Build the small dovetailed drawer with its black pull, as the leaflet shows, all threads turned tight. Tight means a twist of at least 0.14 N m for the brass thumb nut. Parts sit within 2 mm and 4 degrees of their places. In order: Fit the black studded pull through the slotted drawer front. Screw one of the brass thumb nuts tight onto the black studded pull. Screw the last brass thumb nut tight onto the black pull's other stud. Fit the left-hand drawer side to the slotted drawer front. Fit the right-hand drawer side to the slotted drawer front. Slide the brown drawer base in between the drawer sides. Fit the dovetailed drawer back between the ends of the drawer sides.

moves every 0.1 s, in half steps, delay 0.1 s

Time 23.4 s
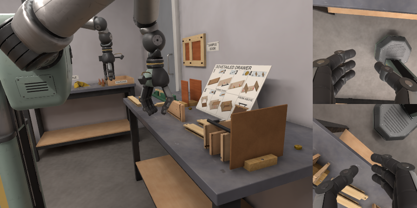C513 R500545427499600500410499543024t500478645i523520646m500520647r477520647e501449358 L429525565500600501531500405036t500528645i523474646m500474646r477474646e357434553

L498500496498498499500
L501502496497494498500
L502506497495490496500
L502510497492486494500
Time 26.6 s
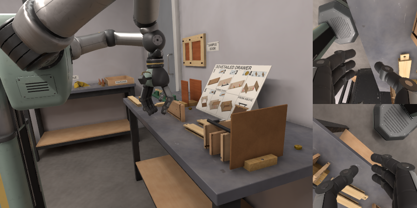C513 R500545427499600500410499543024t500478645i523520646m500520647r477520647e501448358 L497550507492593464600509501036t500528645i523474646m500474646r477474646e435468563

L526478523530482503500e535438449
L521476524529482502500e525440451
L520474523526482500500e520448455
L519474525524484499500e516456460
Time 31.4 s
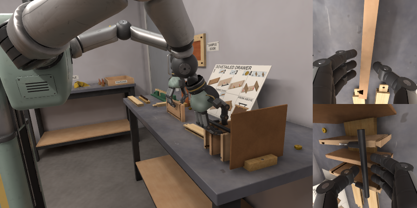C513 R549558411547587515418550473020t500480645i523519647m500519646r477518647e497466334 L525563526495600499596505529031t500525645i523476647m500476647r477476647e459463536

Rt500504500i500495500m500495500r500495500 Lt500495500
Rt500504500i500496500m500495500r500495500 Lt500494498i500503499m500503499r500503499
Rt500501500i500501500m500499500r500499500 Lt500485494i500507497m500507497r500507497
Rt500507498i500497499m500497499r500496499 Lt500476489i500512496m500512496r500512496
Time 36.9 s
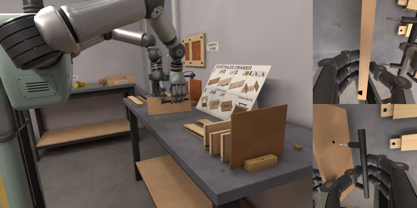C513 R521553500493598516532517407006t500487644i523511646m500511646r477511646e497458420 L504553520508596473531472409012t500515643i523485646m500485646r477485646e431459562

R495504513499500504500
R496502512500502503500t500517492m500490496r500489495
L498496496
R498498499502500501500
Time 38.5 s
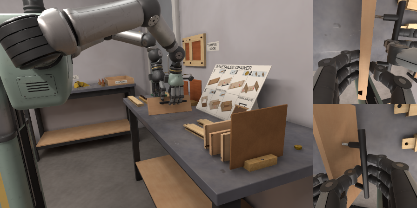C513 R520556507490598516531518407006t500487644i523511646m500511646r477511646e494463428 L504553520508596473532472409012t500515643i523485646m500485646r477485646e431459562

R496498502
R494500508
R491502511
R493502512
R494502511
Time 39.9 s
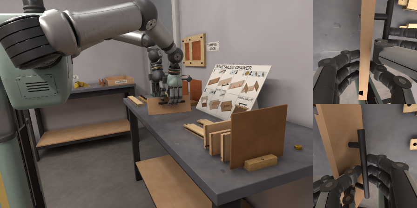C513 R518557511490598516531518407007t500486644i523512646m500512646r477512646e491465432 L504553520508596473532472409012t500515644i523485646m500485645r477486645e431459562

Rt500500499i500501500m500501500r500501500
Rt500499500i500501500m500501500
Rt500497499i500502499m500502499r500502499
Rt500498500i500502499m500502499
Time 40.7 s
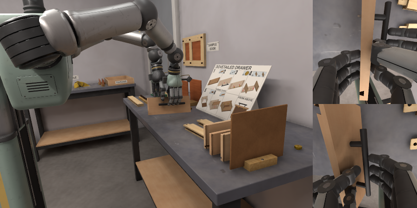C513 R518557511490598516531518407015t500483644i523515645m500516646r477516646e491465432 L504553520508596473532472409012t500516644i523485646m500486645r477487645e431459562

hold
hold
R499488494
R501472493
R503456487t500496500i500504500m500505500r500504500 L501494498500496500500
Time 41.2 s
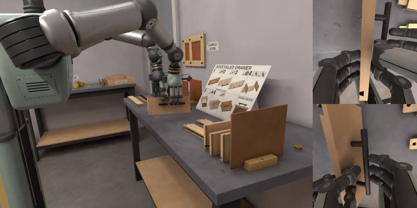C513 R518556511490598516531518407014t500483644i523516645m500515646r477515646e491465432 L504553520508596473532472409012t500516644i523485646m500486646r477487645e431459562

R506448479t500492501i500508501m500509501r500508501 L505494497500486503500
R512438466t500491501i500509501m500509501r500509501 L512492497501472506500
R517426450 L520490498500456510500
R522426430 L525486497500446513500
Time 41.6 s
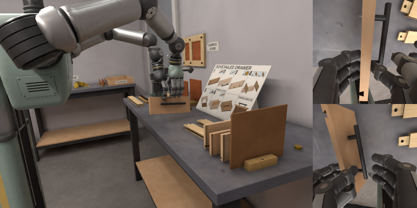C513 R520544506490598516531518407028t500477645i523523646m500523647r477522647e492457427 L506553520508596474546473415012t500516644i523485646m500486646r477487645e432459561

R525436416t500497500 L528486497500442516500t500478489r500509497
R528450405498500499500m500501500 L528486497500440516500
R531462399t500499500 L528486497500440516500
R531470399 L522488497499440514500e529504479
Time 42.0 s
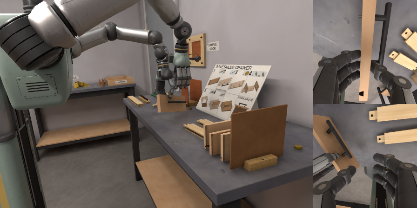C513 R527531488491598516531518407033t500474645i523525646m500525647r477524647e496446411 L513551520507597477581481444012t500516644i523485646m500486646r477487645e438460558

R531472399 L517494498500438513500e524504483
R526474409 L511494499502438514500
R520478429 L505496497502438514500
R513486454 L502500497503438512500
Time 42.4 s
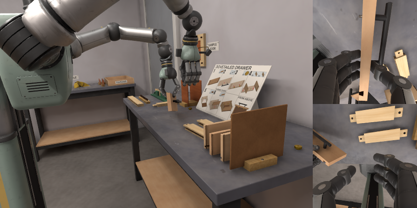C513 R533526468490598516531518407034t500473645i523525646m500525647r477524647e498440393 L517550520506598479599492486012t500516644i523486646m500486646r477486645e442461555

R503494480 L501500498503438512500
L501500498503438512500
L501500498503438512500
L502500497502438514500e518502484
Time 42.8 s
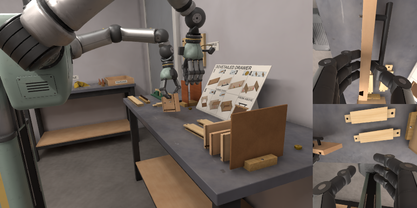C513 R534525464490598515531518407034t500473645i523525646m500525647r477524647e498439389 L517551520505598483595501532012t500516644i523486646m500486646r477486645e445464554

L502500497502438514500e518492481
L504502495503438512500
L507504495504438511500e518506484
L510510497504438511500e520498478
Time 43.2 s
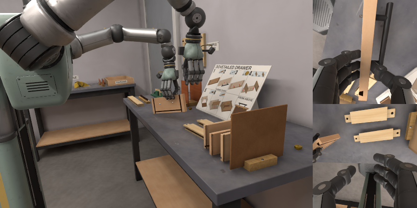C513 R534525464490598515531518407034t500473645i523525646m500525647r477524647e498439389 L519552520502599485569509572012t500516644i523486646m500486646r477486645e447464552

L512510497503438510500e523502477
L514510495504438508500e523514480
L514514495505436509500e527514475
L514512495504436511500e529506469
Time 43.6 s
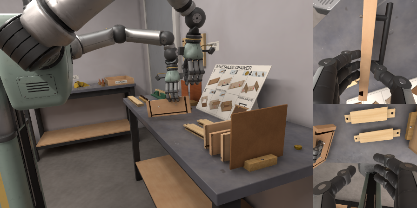C513 R534525464490598515531518407034t500473645i523525646m500525647r477524647e498439389 L522555520502599488528511595012t500516644i523486646m500486646r477486645e451465548

L514512495504438511500e525506471
L511512496501442508500
L509512502497448508500
L503510512486462502500
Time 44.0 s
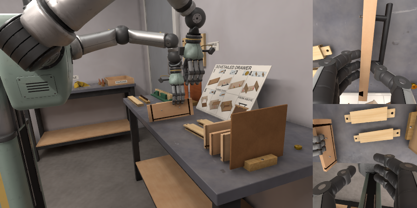C513 R534525464490598515531518407034t500473645i523525646m500525647r477524647e498439389 L525559519500599489483511598012t500516644i523486646m500486646r477486645e455468544

R497498500 L493510522472482496500
L487508530465496490500
L487508533461500488500
L487508530461500488500
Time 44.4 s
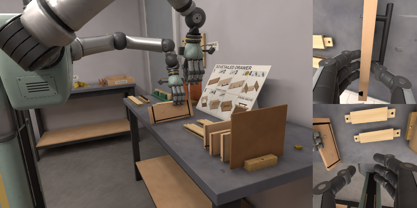C513 R534525464490598515531518407034t500473645i523525646m500525647r477524647e498439389 L524562524506595469472532591012t500516644i523486646m500486646r477486645e449474553

L488508529460500489500
L490510525459500488500
L490512525461500488500
L490512523464500487500
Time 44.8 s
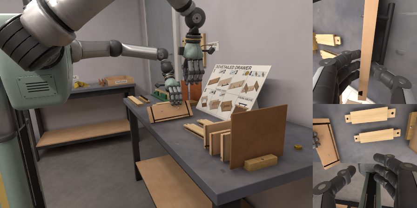C513 R534525464490598515531518407034t500473645i523525646m500525647r477524647e498439389 L522564531514580442476559577012t500516644i523486646m500486646r477486646e439483562

L492512519466500488500
L492512517469500491500
L493510512473500492500
L494508508479498494500
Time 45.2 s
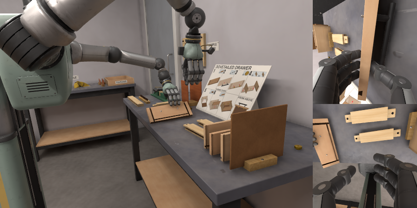C513 R534525464490598515531518407034t500473645i523525646m500525647r477524647e498439389 L521567535520563425482578560012t500516644i523486646m500486646r477486646e436492564

L495508506484498495500
L495506503488500496500
hold
L497498498
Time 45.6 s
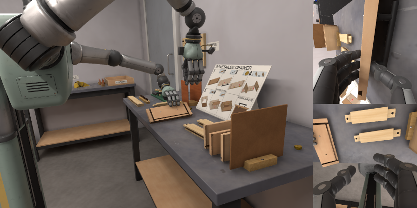C513 R534525464490598515531518407034t500473645i523525646m500525647r477524647e498439389 L520569537523553418485585551012t500516644i523486646m500486646r477486646e436497564

hold
hold
L498500499494500501500
L499504502492500501500
L499508502492500501500
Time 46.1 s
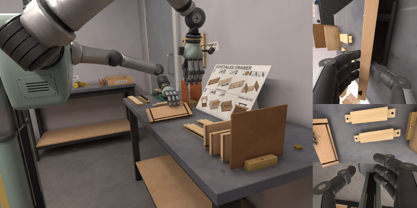C513 R534525464490598515531518407034t500473645i523525646m500525647r477524647e498439389 L520569537522552418485585550012t500516644i523486646m500486646r477486646e437497563

L499506502492500501500
L498502499494500501500
hold
hold
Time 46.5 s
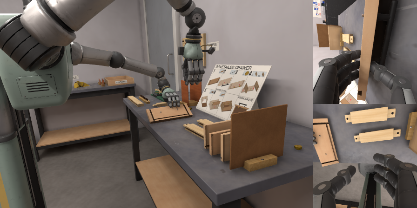C513 R534525464490598515531518407034t500473645i523525646m500525647r477524647e498439389 L520571538522548415485588545012t500516644i523486646m500486646r477485646e439500561

L495498496
R495498496 B501499500
R492498497 L492498497 B503499500
R490498497 L488498496 B504499500
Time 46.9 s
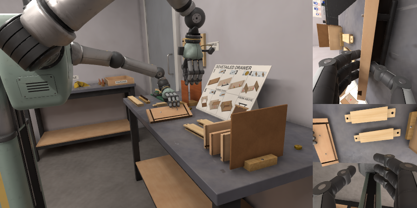C513 R534525464490598515531517407034t500473645i523525646m500525647r477524647e498439389 L520571538522548415485588545012t500516644i523486646m500486646r477485646e439500561

R487500497 L485498496 B506498500
R484498498 L482498496 B507497500
R482498496 L481498495t500478489i500511496m500512495r500511496 B508497500
R479498494 L480498497 B509497500
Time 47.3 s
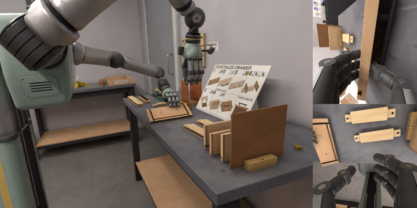C513 R534525464490598515531518407034t500473645i523525646m500525647r477524647e500439388 L520571538522548415485588545012t500516644i523486646m500486646r477485646e439500563

R475498496 L477498497 B511497501
R474498497 L474498497 B512497501
R474500497 L471498498 B513496500
R471498495 L470498499 B513495500
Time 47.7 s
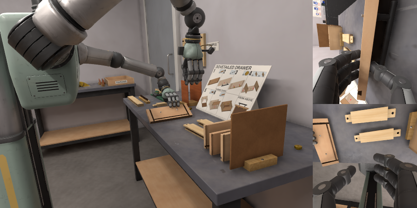C513 R534525464490598515531518407034t500473645i523525646m500525647r477524647e505438386 L520571538522548415485588545012t500515644i523486646m500486646r477485646e438500566

R468498495 L468498498 B514495501
R468498495 L468498495 B514496501
R467498497 L467498497 B515495500
R466498498 L466498498 B516495500
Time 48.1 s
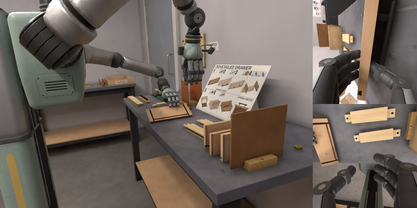C513 R534525464490598515531518407034t500473645i523525646m500525647r477524647e511437383 L520571538522548415484588545012t500515644i523486646m500486646r477485646e437500570

R467498497 L466496498 B516495500
R467500497 L467496497 B516495500
R465498496 L467496497e474494510 B516495501
R465498496 L467496497e474490510 B515495501
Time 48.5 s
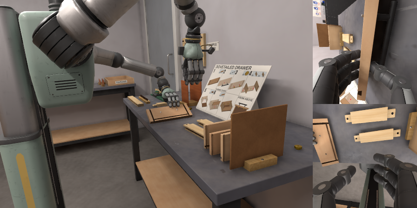C513 R534525464490598515531518407034t500473645i523525646m500525647r477524647e519437381 L520571538522548415484588545012t500515644i523486646m500486646r477485646e437500573

R465498495 L466498498 B515495500
R467500497 L468498498 B515495500
R470498496 L471496498 B515495501
R471500498 L471496498 B514495501
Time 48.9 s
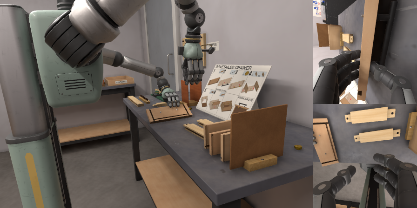C513 R534525464490598515532518407034t500473645i523525646m500525647r477524647e525437380 L520571538523548415484588545012t500515644i523486646m500486646r477485646e436498575

R472498496 L471496498 B513496500
R473498496 L473498496 B512496500
R472498496 L474498497500502500500 B511497500
R475498496 L476498499 B510497500
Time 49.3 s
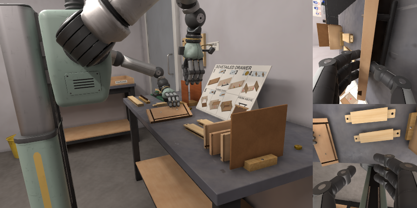C513 R534525464490598515532518407034t500473645i523525646m500525647r477524647e531437379 L520571538523548415484588545012t500515644i523486646m500486646r477485646e437498576

R480500497 L481496498 B509497500
R484498498500502500500 L484498498 B508497501
R485498496 L485498496 B507498501
R487498497 L487498497 B505498500
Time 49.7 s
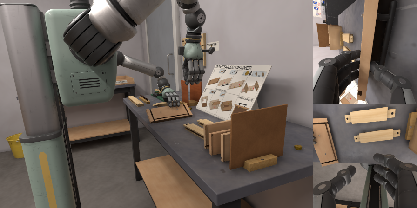C513 R534525464490598515531518407034t500473645i523525646m500525647r477524647e536436379 L520571538522548415484588545012t500515644i523486646m500486646r477485646e437497577

R491498498 L491496498 B504499500
R495498496 L494496498
R495500496
R497500498
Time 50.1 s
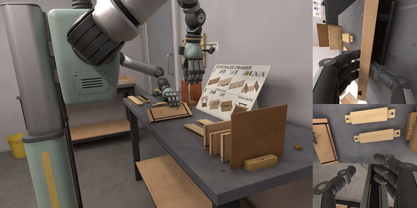C513 R534525465490598515531518407034t500473645i523525646m500525647r477524647e537436379 L520571538522548415484588545012t500515644i523486646m500486646r477485646e437497577

hold
hold
hold
R521508483498504499500
R543520468496508499500
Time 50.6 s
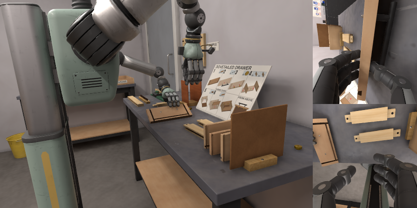C513 R534525465490598515531518407034t500473645i523525646m500525647r477524647e537436379 L520571538522548415484588545012t500515644i523486646m500486646r477485646e437497577

R566530453496512499500
R580536444494514498500
R586538443494514498500
R585540445494512498500
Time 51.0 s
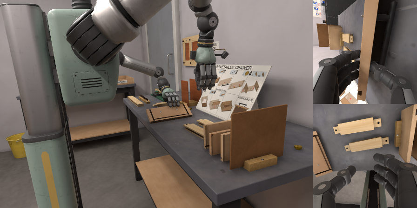C513 R548531456492599512523514404034t500473645i523525646m500525647r477524647e540440375 L520571538522548415484588545012t500515644i523486646m500486646r477485646e437497577

R583542444495510496500
R585542442497508498500
R585544442498506499500e512524494
R586544443498504499500e512526497
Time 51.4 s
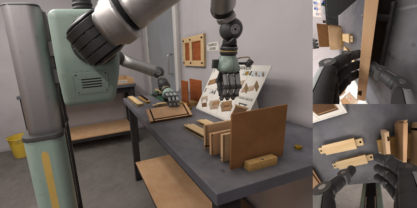C513 R567540444494599509516510402034t500473645i523525646m500525647r477524647e542445371 L520571538522548415484588545012t500515644i523486646m500486646r477485646e437497577

R582546445498506496500e521544496
R583548444497510495500e522552497
R580548444495512496500e523556503
R580550444495512496500e521554512
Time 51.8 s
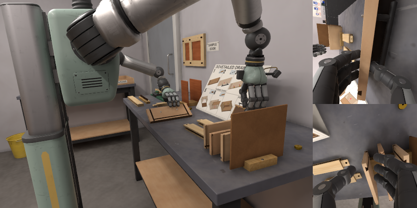C513 R585551432496600508511508401034t500473645i523525646m500525647r477524647e546453369 L520571538522548415484588545012t500515644i523486646m500486646r477485646e437497577

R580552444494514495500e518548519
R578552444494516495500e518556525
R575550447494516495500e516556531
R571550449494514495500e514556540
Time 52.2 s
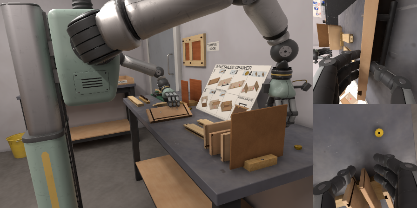C513 R603562420498600504501504400034t500473645i523525646m500525647r477524647e550465372 L520571538522548415484588545012t500515644i523486646m500486646r477485646e437497577

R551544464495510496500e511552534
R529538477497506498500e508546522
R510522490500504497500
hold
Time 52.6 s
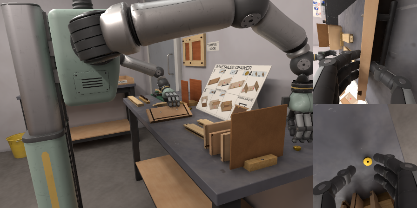C513 R615572412500600500493500400034t500473645i523525646m500525647r477524647e552475377 L520571538522548415484588545012t500515644i523486646m500486646r477485646e437497577

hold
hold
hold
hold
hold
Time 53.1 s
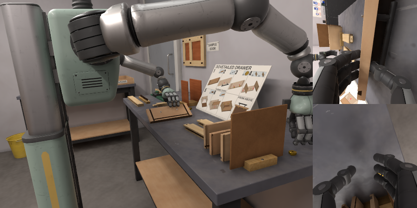C513 R616573412501600500492500400034t500473645i523525646m500525647r477524647e552476377 L520571538522548415484588545012t500515644i523486646m500486646r477485646e437497577

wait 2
R492498494500492500500
R486498486500482500500
R476498476500470500500
R468500469502462501500
